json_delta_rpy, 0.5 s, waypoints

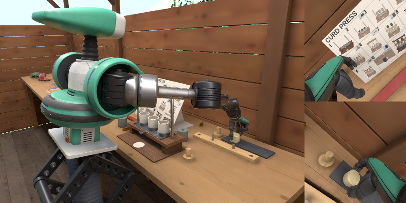R 697 -230 43, 0 0 -100, 99 11 0, 58, tips 15 10 125, 24 83 126, 6 83 125, -10 41 66, -22 39 59. L 513 462 152, 0 0 -100, -99 14 0, 69, tips 15 -5 125, 23 -89 125, 6 -89 126, -10 -40 66, -22 -39 59. Base. Camera -267 -839 553, 56 78 -28, 81 -59 -3

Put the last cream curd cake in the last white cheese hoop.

{"right": {"position": {"x": 0.0, "y": 0.1, "z": 0.2}, "grip": 0.44, "thumb": {"thumb_x": 0.1, "thumb_y": 7.8, "thumb_z": 0.0}, "index": {"index_x": 0.0, "index_y": -9.5, "index_z": 0.0}, "middle": {"middle_x": 0.0, "middle_y": -9.2, "middle_z": 0.1}, "ring": {"ring_x": 0.0, "ring_y": 0.0, "ring_z": 0.1}, "little": {"little_x": 0.1, "little_y": 0.0, "little_z": 0.0}}, "left": {"position": {"x": -0.6, "y": 0.2, "z": 0.1}, "thumb": {"thumb_x": 0.1, "thumb_y": -0.1, "thumb_z": 0.0}, "middle": {"middle_x": 0.0, "middle_y": -0.2, "middle_z": 0.0}, "ring": {"ring_x": 0.0, "ring_y": 0.1, "ring_z": -0.6}, "little": {"little_x": 0.6, "little_y": -0.4, "little_z": 0.1}}, "base": {"forward": 0.2, "left": -0.3, "turn_left": 0.0}}
